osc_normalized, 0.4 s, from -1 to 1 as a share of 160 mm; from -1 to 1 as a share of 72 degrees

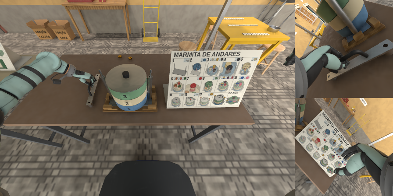R 399 -412 337, 0 1 -100, 99 17 0, 42, tips 13 12 105, 17 66 105, 3 67 105. L 589 343 57, 0 0 -100, -32 95 0, 0, tips 11 -42 102, 18 -41 104, 2 -38 104. Base. Head 0 43. Camera 181 0 505, 57 0 -82, 0 -100 0

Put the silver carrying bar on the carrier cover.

[0.000, 0.000, 0.000, 0.000, 0.000, 0.000, -0.05, 0.000, 0.000, 0.000, 0.000, 0.000, 0.000, 0.000, 0.000, 0.000, -0.005, 0.000, 0.056, 0.000, 0.000, 0.000, 1.00, 0.000, 0.000, 0.000, 0.000, 0.000, 0.000, 0.000, 0.000, 0.000, 0.000, 0.000, 0.000, 0.000, 0.000]
